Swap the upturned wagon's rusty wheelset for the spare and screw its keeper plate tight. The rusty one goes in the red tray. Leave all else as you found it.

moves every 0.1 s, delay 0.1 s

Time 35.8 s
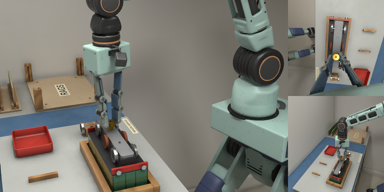C523 R478604473500600500442500418025e550503512

R500500500499445500500
R500500500499445500500
R500500500500445500500
R500500500500445500500
R500500500500446500500
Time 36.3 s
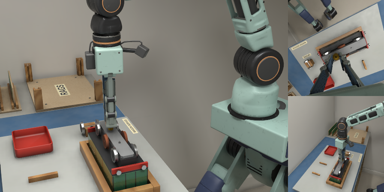C523 R478604473500600500540500408025e549503515

R500500500500446500500
R500500500500445499500
R500500500500445499500
R500500500499445500500e495501509
R500500500499446500500
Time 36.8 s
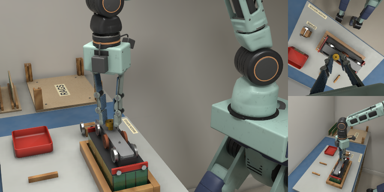C523 R478604473499600500599501487025e547503518

R500500500499446499500
R500500500500446500500
R500499500500445500500
R500499500500446500500
R500499500500445500500
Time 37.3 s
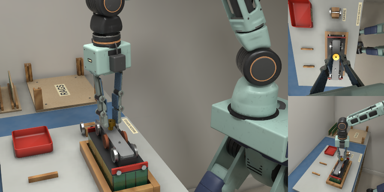C523 R478604473500600500563500577025e545504521

R500500500499445500500
R500500500500445499500
R500500500500448499500
R500498500500467500500
R500496500
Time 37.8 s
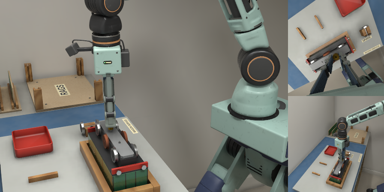C523 R478604473500600500479500598025e543504524

hold
hold
hold
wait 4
R500494500
R499488500
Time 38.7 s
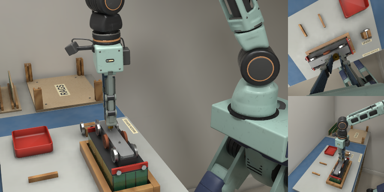C523 R478603473500600500478500598025e544504524

R495482500500504500500
R488480500500509500500
R476486501500512499500
R465495502500513500500
R457503501500515500500
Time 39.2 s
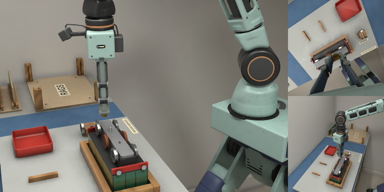C523 R471595473500600500492500600025e538507523

R456508501500517500500
R460517501500518501500
R468526501500518501500
R480536500500518501500
R489544500500517501500
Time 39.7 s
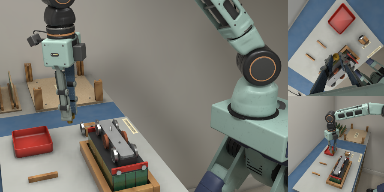C523 R450603473501600500524500597025e522518519

R496548500501516501500
R500545500500514501500
R501537500500509501500
R501525501
R500515500
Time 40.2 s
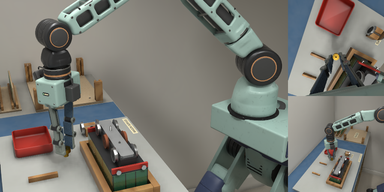C523 R449626473500600500546500589025e516523517

R500509500
hold
R501501500
hold
hold
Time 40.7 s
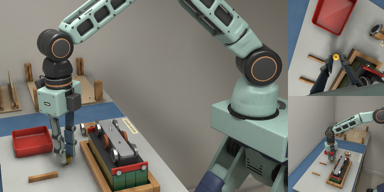C523 R449629473500600500546500589025e516524517

R500501500500501500517
hold
hold
hold
hold
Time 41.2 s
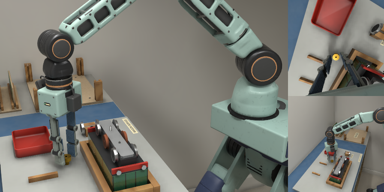C523 R449630473500600500547500588042e516524517

hold
R500495500
R500488500
R500476500500503500500
R500464499500510500500
R502456499500516500500
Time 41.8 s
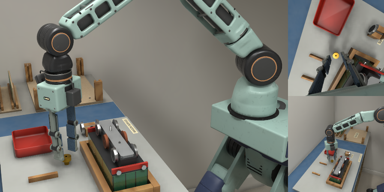C523 R449622473500600500550500587042e519521517

R507456500500519500500
R514462500500519500500
R524471500500519499500
R534481499500519499500
R542490499501519500500
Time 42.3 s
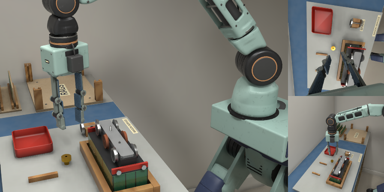C523 R457602473500600500577501564042e532511517

R545495499501519500503
R541498499500516499500
R531501499500512499500
R518504499500507499500
R508505500500504499500
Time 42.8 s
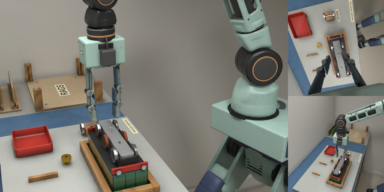C523 R477601473499600500592501539045e548503518

hold
hold
hold
hold
hold
hold
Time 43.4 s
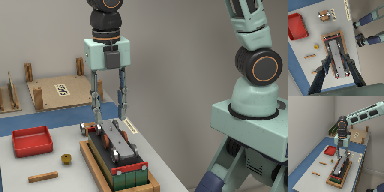C523 R478602473500600500593500537045e548503518

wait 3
R500507499
R500514499
R500517500
R501516501
R501510500
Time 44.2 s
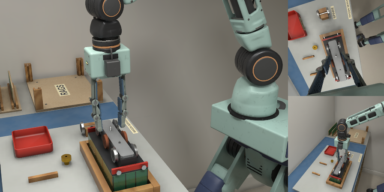C523 R478608473500600500593500537045e545504517

R500503500
hold
R500500501500500500481
R500500500
hold
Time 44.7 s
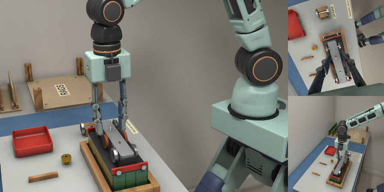C523 R478609473500600500593500537039e545504517

hold
hold
hold
R500500500500500500493
R500500500500500500504
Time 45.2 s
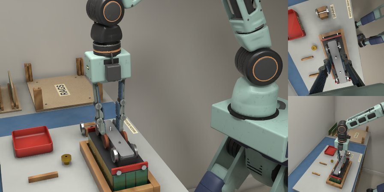C523 R478609473500600500593500537032e545504517

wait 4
R500496500
R500491500
R500486500
R499484499
R493480496
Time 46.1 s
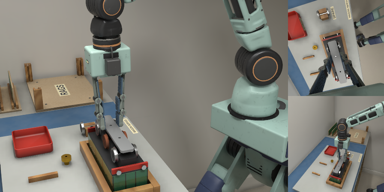C523 R478604473500600500593500537032e547503518

R486479492
R474486484e475511496
R464496478
R455501474
R454502472
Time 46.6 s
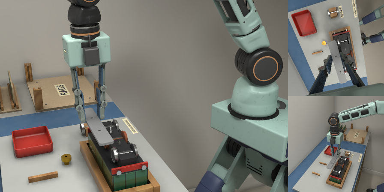C523 R463598463501600500593499537032e532511513

R453505472500500501500
R455512473
R463528478
R475541484
R486549492
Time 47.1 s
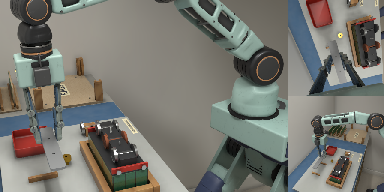C523 R442609451501600501593499537032e513531500

R495550497
R500541500
R500529501
R500517501
R500510500
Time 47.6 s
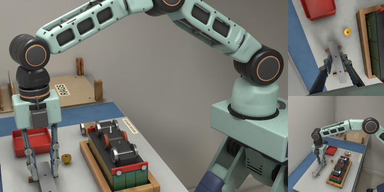C523 R441628450500600500593500537032e510536500

hold
R500501500
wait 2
R500501500500499500514
hold
R500501500500500500500
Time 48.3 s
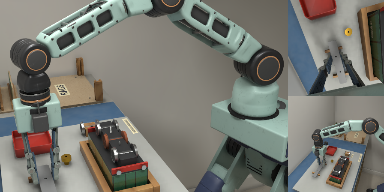C523 R441629450500600500592500538041e509537500

hold
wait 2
R500496500
R500489500
R500479500
R500467500
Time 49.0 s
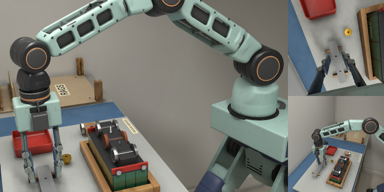C523 R441626450500600500593500538046e510535500

R503459501
R507454502
R517458506
R530466511
R540479515
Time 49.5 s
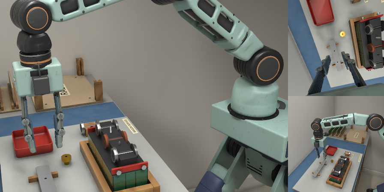C523 R446605452500600500593500538046e519523504

R544490515
R547497517501500499522
R548500517
R544500516
R538500514
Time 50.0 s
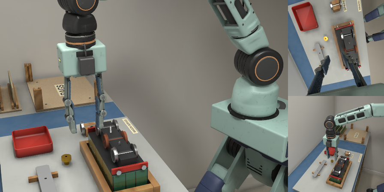C523 R470601461499600500593500538062e540507513

R528501510
R517503505500500499500
R508504502
hold
hold
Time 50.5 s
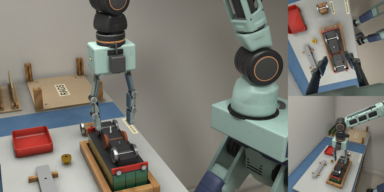C523 R481602465500600500593500538068e547503515

hold
hold
hold
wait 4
R500507500
R501515500
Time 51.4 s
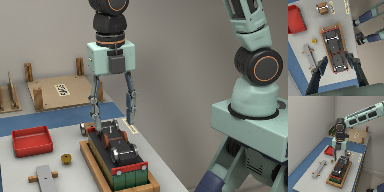C523 R481602465500600500593500538068e546504515

R500519500
R500518500
R500511500
hold
R500500500
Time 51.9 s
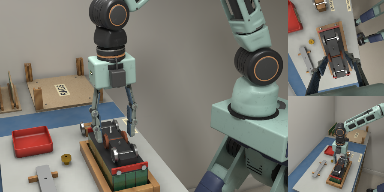C523 R481610465500600500593500538068e544505515

R500500500500500501481
hold
hold
hold
hold
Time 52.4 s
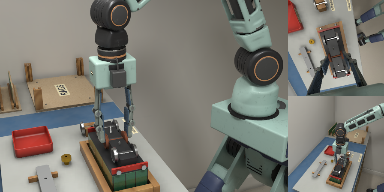C523 R481610465499600500593500538054e545504515

hold
R500500500500500499495
hold
hold
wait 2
R500496500
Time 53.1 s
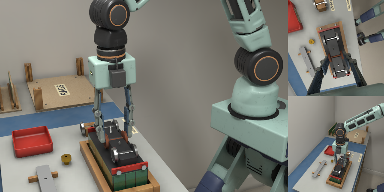C523 R481610465500600500593500538054e544505515

R500492500
R500485500
R499480501
R493476504
R485475508
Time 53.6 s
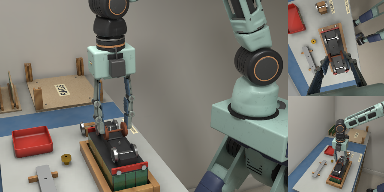C523 R480601466500600500592500538054e547504515

R474483514500501500500
R465494519
R458500522
R454501524e470515508
R453500525e469517508
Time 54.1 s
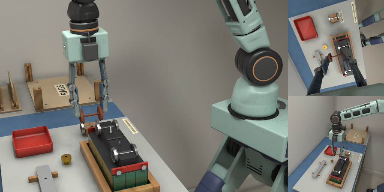C523 R461597475501600500593499537054e535509518

R454500525e471519506
R454500524
R454501525500500501500
R453502525
R455505523
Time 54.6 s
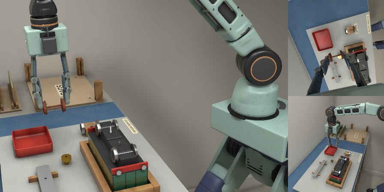C523 R436597489501600500593499537054e517522519

R459515521
R465527519
R477536512
R489537505500501501500
R496528501
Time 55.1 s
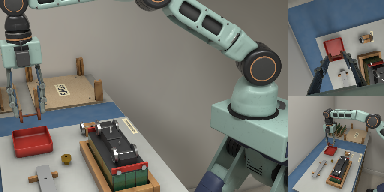C523 R420612497500600500593500537054e505538520

R499518500
R500507500
hold
hold
hold
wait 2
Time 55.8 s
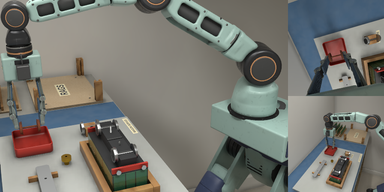C523 R420617497500600500593500537054e504538520

hold
R500506501
R500513503500499500500
R500520503
R500521501
R501516500
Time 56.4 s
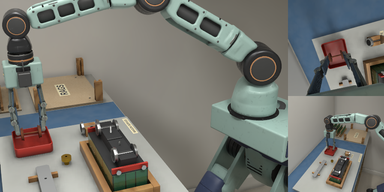C523 R420624497500600500593500537054e503540521

R500509500
R500503500
hold
hold
R500502500500500500510
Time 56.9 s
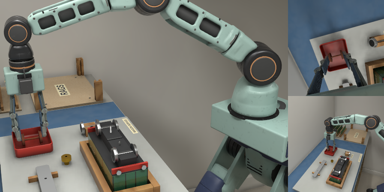C523 R420626497500600500593500537054e503540521

R500502500500500500508
hold
hold
R500498500
R500495500
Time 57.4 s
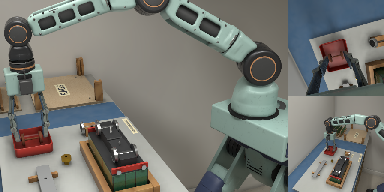C523 R420627498500600500593500537062e503540521

R500490499
R500484499
R503480502
R510477505
R520480510
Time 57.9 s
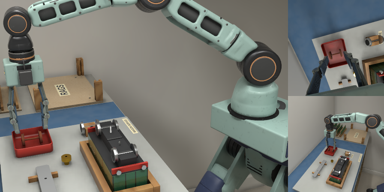C523 R422618498500600500593500537062e506536522

R531490514
R538498518500500499509
R543500520
R544499521
R545499522
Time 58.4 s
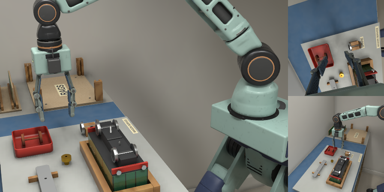C523 R442615508499600500593501537071e523517529

R541500519
R534502515
R523504511
R513508506500500499500
R505508503
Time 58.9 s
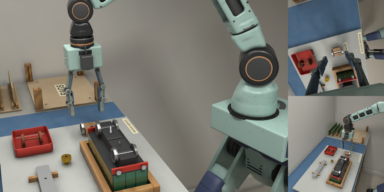C523 R457617516499600500593501537071e535509532

hold
hold
hold
hold
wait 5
R500508501
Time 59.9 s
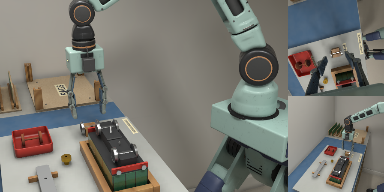C523 R458618516500600500593500537071e535509532

R501516502
R501520501
R500518500
R500511500
hold
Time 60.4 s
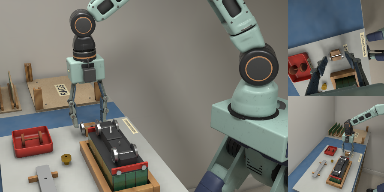C523 R458626517500600500593500537071e531511532

hold
R500500500500500500479
hold
hold
hold
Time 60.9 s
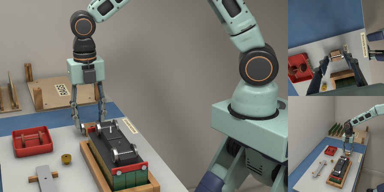C523 R458626517500600500593500537054e531511532

hold
hold
R500500500500500500495
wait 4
R500494500
R500487500
R500475500
R500464499
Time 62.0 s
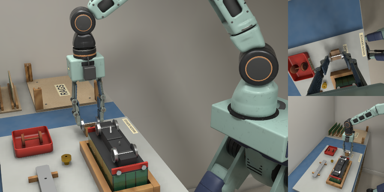C523 R458621517500600500593500537054e534510532

R501453496
R504450491
R510457477
R516469464500500500500
R519482454
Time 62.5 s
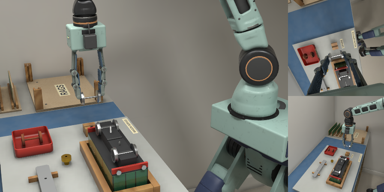C523 R462598507499600500593501537054e544504528

R521493450
R522499449
R522500449
R522500450
R522501450
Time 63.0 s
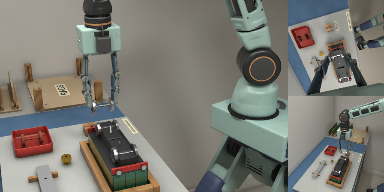C523 R474597480500600500593500537054e548502521

R519505456
R514509467
R508513480
R503514492
R501509498e495502502
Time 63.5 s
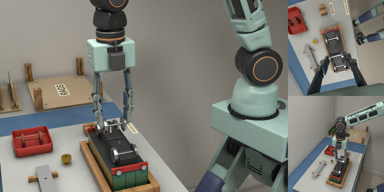C523 R481602465500600500593500537054e547503516

hold
hold
hold
hold
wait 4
R500505500
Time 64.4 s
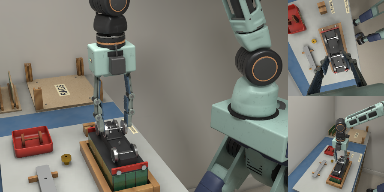C523 R481603465500600500593500537054e546504517

R500511500
R499514500
R500514500
R500512500
R500508500
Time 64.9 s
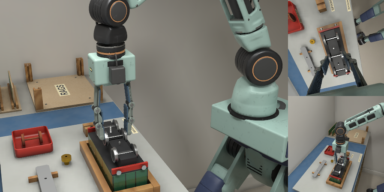C523 R481609465500600500593500537054e543505517

R500503500
hold
hold
R500501500501500500513
hold
R500501500500500500500
